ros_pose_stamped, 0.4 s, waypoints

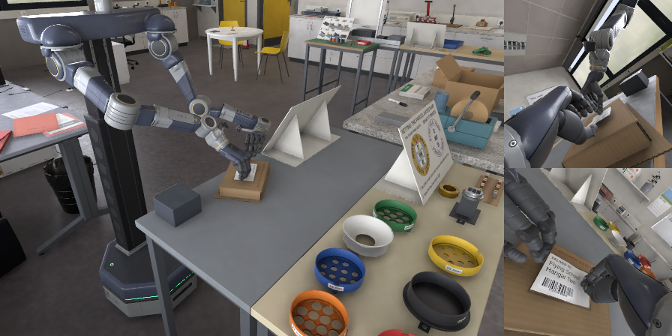R 591 104 56, 14 4 -99, 95 28 15, 0, tips 14 48 122, 21 51 126, 5 49 124, -12 51 122, -27 53 109. L 538 213 76, 33 -72 -61, -26 56 -79, 23, tips 15 -28 124, 21 -66 125, 4 -65 125, -12 -66 122, -28 -68 109. Base. Camera 1273 -770 730, -51 70 -50, 81 59 1
right_pose: {position: {x: 0.5914, y: 0.1039, z: 0.0556}, orientation: {x: 0.598, y: 0.798, z: 0.060, w: 0.042}}
right_gripper: {position: 0.0000}
right_thumb: {thumb_x: 0.0138, thumb_y: 0.0482, thumb_z: 0.1217}
right_index: {index_x: 0.0209, index_y: 0.0512, index_z: 0.1256}
right_middle: {middle_x: 0.0048, middle_y: 0.0493, middle_z: 0.1245}
right_ring: {ring_x: -0.0122, ring_y: 0.0510, ring_z: 0.1217}
right_little: {little_x: -0.0272, little_y: 0.0529, little_z: 0.1094}
left_pose: {position: {x: 0.5376, y: 0.2129, z: 0.0765}, orientation: {x: -0.192, y: 0.877, z: -0.430, w: 0.092}}
left_gripper: {position: 0.0226}
left_thumb: {thumb_x: 0.0151, thumb_y: -0.0278, thumb_z: 0.1241}
left_index: {index_x: 0.0209, index_y: -0.0656, index_z: 0.1251}
left_middle: {middle_x: 0.0039, middle_y: -0.0652, middle_z: 0.1249}
left_ring: {ring_x: -0.0124, ring_y: -0.0657, ring_z: 0.1218}
left_little: {little_x: -0.0276, little_y: -0.0678, little_z: 0.1092}
base: {forward: 0.0000, left: 0.0000, turn_left: 0.000}

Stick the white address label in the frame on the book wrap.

right_pose: {position: {x: 0.5915, y: 0.1027, z: 0.0547}, orientation: {x: 0.599, y: 0.798, z: 0.055, w: 0.042}}
right_gripper: {position: 0.0003}
right_thumb: {thumb_x: 0.0184, thumb_y: 0.0698, thumb_z: 0.1098}
right_index: {index_x: 0.0193, index_y: 0.0348, index_z: 0.1183}
right_middle: {middle_x: 0.0046, middle_y: 0.0428, middle_z: 0.1209}
right_ring: {ring_x: -0.0122, ring_y: 0.0512, ring_z: 0.1217}
right_little: {little_x: -0.0271, little_y: 0.0529, little_z: 0.1094}
left_pose: {position: {x: 0.5353, y: 0.2204, z: 0.0864}, orientation: {x: -0.192, y: 0.878, z: -0.430, w: 0.091}}
left_gripper: {position: 0.0263}
left_thumb: {thumb_x: 0.0152, thumb_y: -0.0253, thumb_z: 0.1243}
left_index: {index_x: 0.0209, index_y: -0.0686, index_z: 0.1251}
left_middle: {middle_x: 0.0039, middle_y: -0.0682, middle_z: 0.1249}
left_ring: {ring_x: -0.0124, ring_y: -0.0687, ring_z: 0.1218}
left_little: {little_x: -0.0276, little_y: -0.0708, little_z: 0.1092}
base: {forward: -0.0001, left: 0.0000, turn_left: 0.000}
